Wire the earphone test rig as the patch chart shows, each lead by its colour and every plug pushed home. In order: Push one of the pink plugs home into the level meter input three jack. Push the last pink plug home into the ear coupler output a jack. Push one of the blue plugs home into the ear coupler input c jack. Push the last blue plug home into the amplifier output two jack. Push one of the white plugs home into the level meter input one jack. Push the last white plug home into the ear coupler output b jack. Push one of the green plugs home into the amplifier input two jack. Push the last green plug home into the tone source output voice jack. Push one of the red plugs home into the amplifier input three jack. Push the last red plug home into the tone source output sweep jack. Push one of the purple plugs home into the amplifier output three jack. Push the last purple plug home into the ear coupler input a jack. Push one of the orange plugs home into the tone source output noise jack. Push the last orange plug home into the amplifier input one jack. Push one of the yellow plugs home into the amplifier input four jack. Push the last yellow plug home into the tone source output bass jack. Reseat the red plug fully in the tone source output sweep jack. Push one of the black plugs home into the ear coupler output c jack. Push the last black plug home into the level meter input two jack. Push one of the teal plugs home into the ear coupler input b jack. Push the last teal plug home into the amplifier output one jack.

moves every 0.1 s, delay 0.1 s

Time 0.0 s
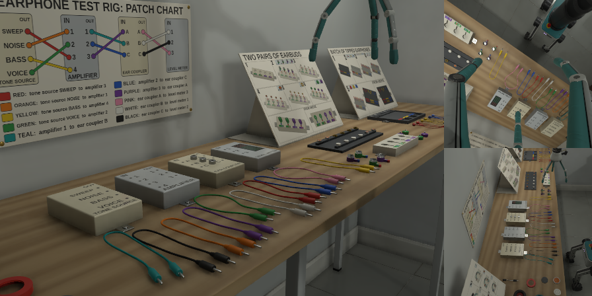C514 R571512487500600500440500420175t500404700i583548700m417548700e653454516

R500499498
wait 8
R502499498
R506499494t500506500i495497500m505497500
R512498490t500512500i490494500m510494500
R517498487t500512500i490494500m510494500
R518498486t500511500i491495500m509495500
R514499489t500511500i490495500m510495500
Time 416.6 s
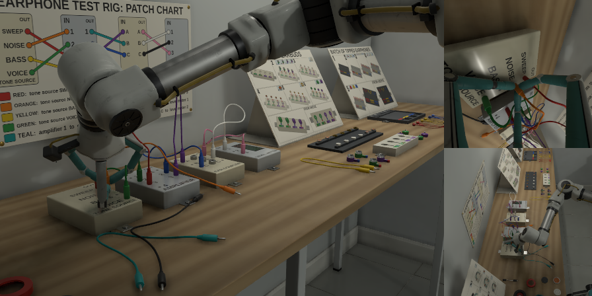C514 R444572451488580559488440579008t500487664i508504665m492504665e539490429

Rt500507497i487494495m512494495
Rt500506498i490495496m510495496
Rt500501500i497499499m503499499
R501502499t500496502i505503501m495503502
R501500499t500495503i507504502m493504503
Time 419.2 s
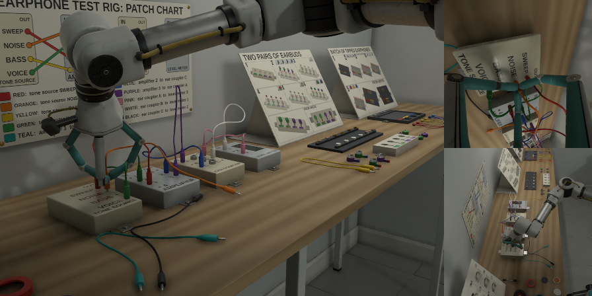C514 R445570448494593537484462591005t500494666i509504667m491505667e540487429

Rt500507496i489494494
Rt500506497m510494495
Ri490495495
Rt500505497i491495495m509495495
hold
R500501498
R500502498t500505498m509495496
R501505498i492496496
R501508498m508495496
R501511498
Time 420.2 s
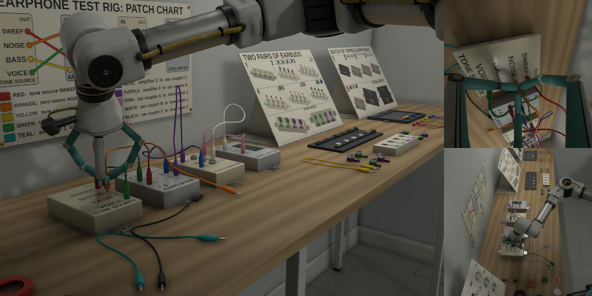C514 R445570448493592538484462591005t500494666i509505667m491505667e540487429

R501513498t500504498m508495496
R501514498
R501513499
Rt500503499i490494495m510494495
hold
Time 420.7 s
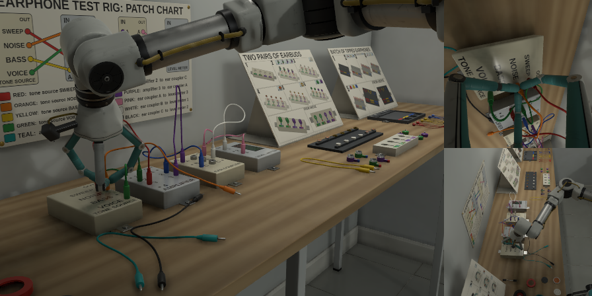C514 R445572447493592537484462591004t500497664i509506667m490506667e540488429

Rm511494495
Ri489494494
hold
Ri489493494m512493494
hold
R502507499
hold
R502508499
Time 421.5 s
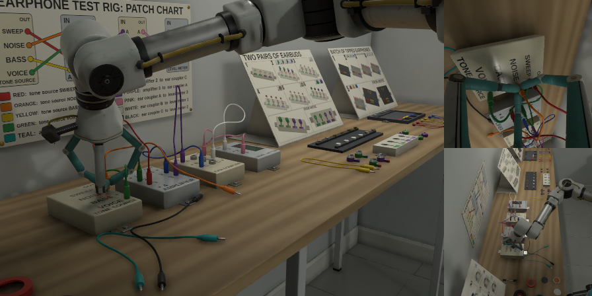C514 R445573447493592538484462591004t500497663i509506667m490506667e540489429

hold
hold
R502508500
R503509500
hold
hold
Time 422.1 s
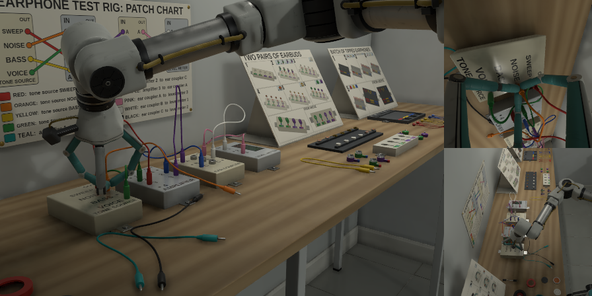C514 R445574447493592537484462591004t500497663i510505667m490506667e540489429

hold
R503504500t500499505i491495499m509495499
R503502500t500484520i507504517m493504517
R502501500t500457533i523514526m477513526
R501497500t500454528i531519524m468519525
R501501500t500449522i529517514m467519515
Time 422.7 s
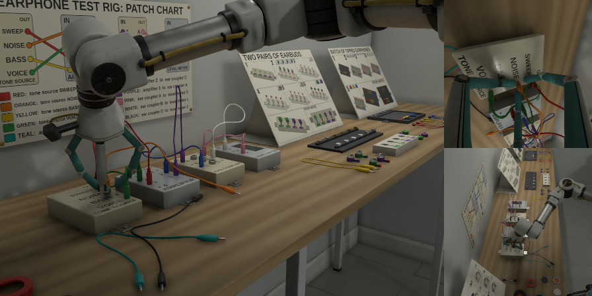C514 R445571447493592538484461591032t500488682i524510689m475514690e540488429

R501505499t500448515i524517508m471516508
R502504498498500498500t500448510i510506503m479512504e500498500
R502501497497500498500t500446508i501501501
R502500498491500497500t500445505
R502501500485500496500m498505499
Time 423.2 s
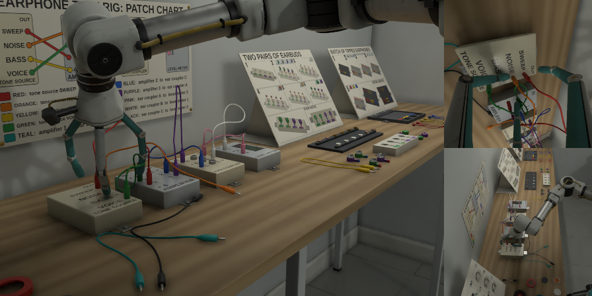C514 R445566448493593536485463592091t500468697i550529700m442530702e540485429

R502502501480500495500m501504499
R501501502478500495500m504503498
R501499502479499496500m505501499
R500495502481499497500t500492500m504500499
R500492501487499498500t500511501m504499499
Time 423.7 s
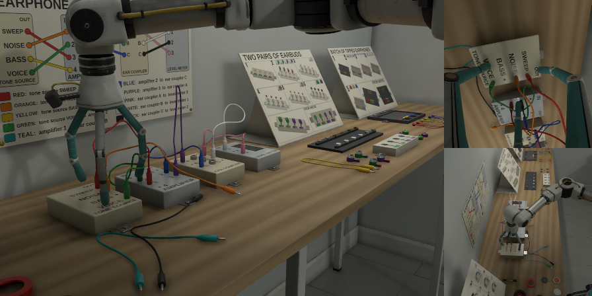C514 R445566447499600509483491598117t500424698i549528700m446532700e538486428

Rt500518501m504499499
Rt500517501
Rm502499500
hold
Rt500501500m501499500
Rm500499500
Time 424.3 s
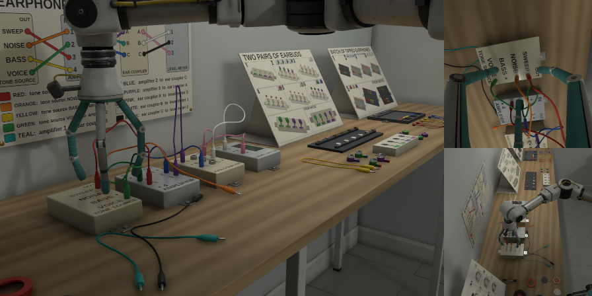C514 R445564447501600500483500598099t500444700i549528700m452529699e536486427

R501497498
R501495498
R501493499
R500492499
R500492499
R500491498m499500500
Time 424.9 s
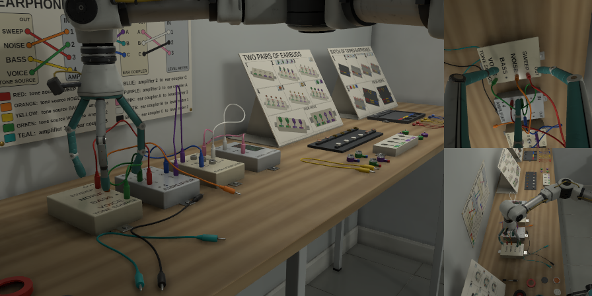C514 R445563447500600500483500598099t500444700i549528700m452528699e536486427

R500491498
R501491498
R500491499
R500491499
R500491499
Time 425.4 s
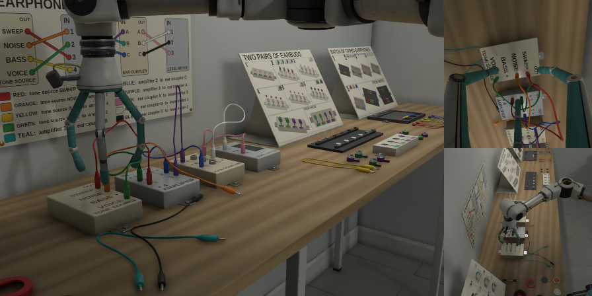C514 R445560447501600500483500598099t500444700i549528700m452528699e536484427

R500491498
R501491498
R501491498e499496499
R501492498e499496499
R500492499e498497498
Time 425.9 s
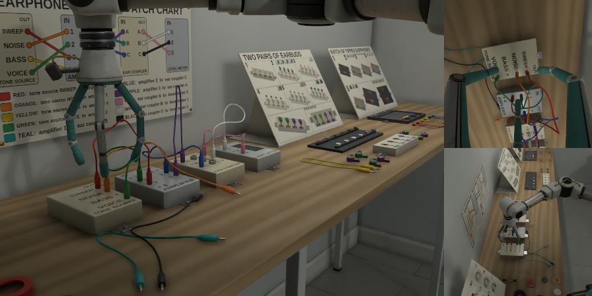C514 R445556447500600500483500598099t500444700i549528700m452528699e536483427

R500491499e498497498
R500491499
R500491498
R500492498
R500491498
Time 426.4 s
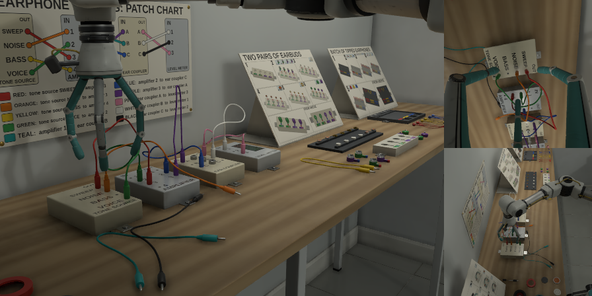C514 R445554447500600500483500598099t500444700i549528700m452528699e536481426

R501491498
R501491499
R501491499
R500491499
R500491498
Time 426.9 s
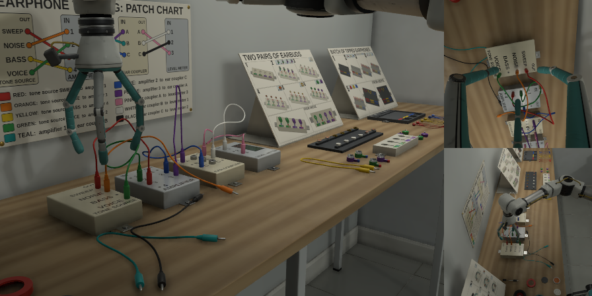C514 R445551447500600500483500598099t500444700i549528700m452527699e536480426

R500491498
R500491498m499502500
hold
hold
hold
